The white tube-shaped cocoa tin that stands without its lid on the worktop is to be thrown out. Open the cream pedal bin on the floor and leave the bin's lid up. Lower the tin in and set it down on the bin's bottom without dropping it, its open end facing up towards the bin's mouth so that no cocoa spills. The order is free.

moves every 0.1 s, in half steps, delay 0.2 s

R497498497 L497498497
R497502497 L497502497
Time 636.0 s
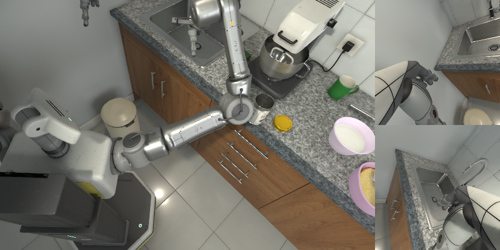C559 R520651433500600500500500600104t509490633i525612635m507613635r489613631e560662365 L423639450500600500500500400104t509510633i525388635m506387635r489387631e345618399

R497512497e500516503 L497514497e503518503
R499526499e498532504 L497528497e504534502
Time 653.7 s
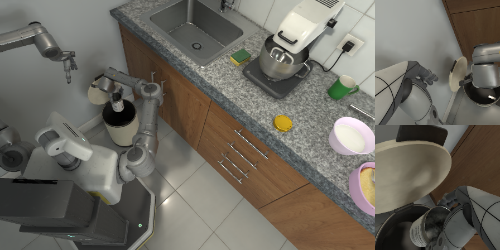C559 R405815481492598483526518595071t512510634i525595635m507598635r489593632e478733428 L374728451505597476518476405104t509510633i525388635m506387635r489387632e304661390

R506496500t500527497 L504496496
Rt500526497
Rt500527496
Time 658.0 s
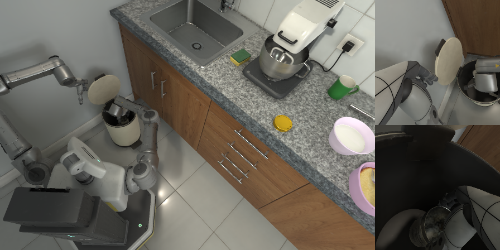C559 R407886480492598483526519595071t512510634i525595635m507599635r489593632e472793424 L374772451505597476518476405104t509510633i525388635m506387635r489387632e304706390

R503556497t500526497
R502538496t500527497
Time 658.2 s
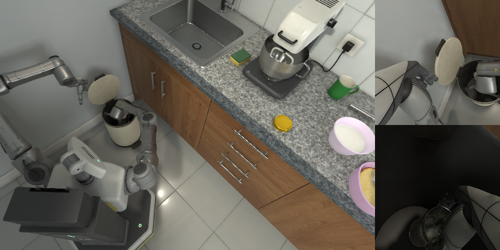C559 R407895480492598482526519595071t512510634i525595635m507598635r489593632e470798423 L374772451505597476518476405104t509510633i525388635m506387635r489387632e304706390

R500516500t500527497r501497499
R500504500t500527497
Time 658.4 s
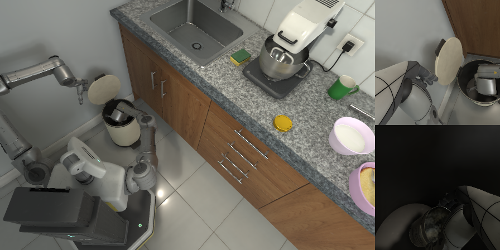C559 R407899480492598483526519595071t512510634i525595635m507598635r489593632e468801421 L374772451505597476518476405104t509510633i525388635m506387635r489387632e304706390

Rt500526497
Rt500526497r501496500
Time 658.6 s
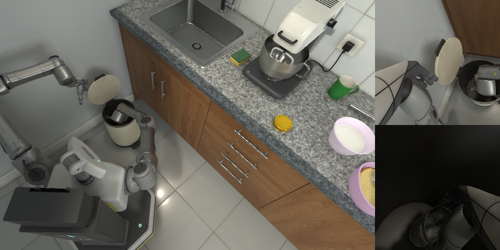C559 R407900480492598483526519595071t512510634i525595635m507598635r489593631e468802421 L374772451505597476518476405104t509510633i525388635m506387635r489387632e304706390

Rt500526497
Rt500527497
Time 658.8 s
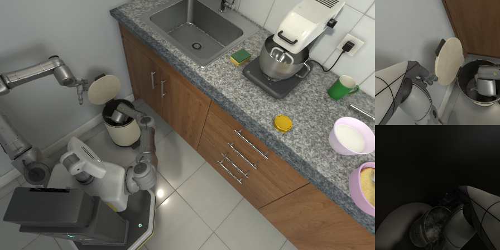C559 R407899480492598483526518595071t512510634i525595635m507598635r489593631e468802421 L374772451505597476518476405104t509510633i525388635m506387635r489387632e304706390

Rt500527497
R500494500t500527497r500496500
Rt500527496
Rt500527496
R500496500t500526496
Rt500526497
Rt500526497
